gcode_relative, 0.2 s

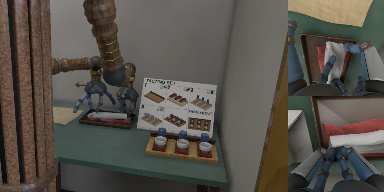R 753 -226 29, 0 0 -100, 71 70 0, 0, tips 0 -8 179, 11 0 180, 0 7 181, -11 0 180. L 722 -37 54, 0 0 -100, 60 80 0, 41, tips 0 47 179, 139 0 161, -1 -13 180, -139 0 161. Base. Camera -776 -558 617, 95 14 -28, 17 -98 6

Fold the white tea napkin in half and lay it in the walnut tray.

T2 G91 G1 X0.0 Y0.0 Z0.0 A0.0 B0.0 C0.0 S35.1
T2 M100 (thumb) 0.0 -13.2 0.0
T2 M100 (middle) -0.1 -8.1 2.1
